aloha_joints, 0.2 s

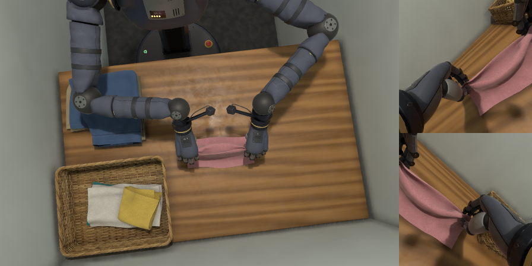R joints 67 16 -78 99 24 -85 74, 581 28 83, 17 1 -98, 98 8 17, 6, tips 17 41 121, 21 62 125, 4 61 124, -13 59 122, -28 61 109. L joints 67 59 -76 109 43 -53 50, 595 234 84, 18 -3 -98, -96 20 -18, 5, tips 16 -41 122, 20 -61 125, 4 -60 125, -13 -55 122, -28 -56 109. Torso joints 642. Base. Camera 617 47 1169, -9 1 -100, 13 99 0
[1.167, 1.024, -1.328, 1.901, 0.743, -0.921, 0.867, 0.05, 0.016, -0.041, 0.122, 0.020, -0.061, 0.125, 0.004, -0.060, 0.125, -0.013, -0.055, 0.122, -0.028, -0.056, 0.109, 1.173, 0.276, -1.364, 1.723, 0.416, -1.476, 1.283, 0.06, 0.017, 0.041, 0.121, 0.021, 0.062, 0.125, 0.004, 0.061, 0.124, -0.013, 0.059, 0.122, -0.028, 0.061, 0.109, 0.642, 0.000, 0.000, 0.000]

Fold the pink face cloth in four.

[1.191, 1.010, -1.303, 1.876, 0.756, -0.911, 0.849, 0.00, 0.016, -0.050, 0.119, 0.020, -0.052, 0.122, 0.004, -0.056, 0.124, -0.013, -0.054, 0.122, -0.028, -0.057, 0.109, 1.202, 0.273, -1.345, 1.706, 0.406, -1.466, 1.262, 0.00, 0.017, 0.048, 0.119, 0.021, 0.055, 0.123, 0.004, 0.060, 0.124, -0.013, 0.059, 0.122, -0.028, 0.061, 0.109, 0.642, 0.000, 0.000, 0.000]
